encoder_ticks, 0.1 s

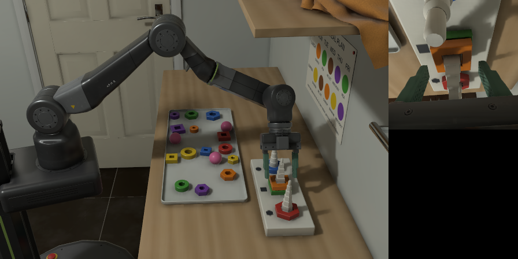R joints 17 66 50 -29 66 -78, 676 -348 886, -12 -42 -90, 96 -29 0, 70. Torso joints 463. Base. Camera 154 -1232 1619, 25 83 -50, 95 -30 -3
2239,2797,2621,1720,2802,1163,70,463,0,0,2048

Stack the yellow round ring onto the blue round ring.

2238,2752,2609,1750,2857,1137,70,463,0,0,2048
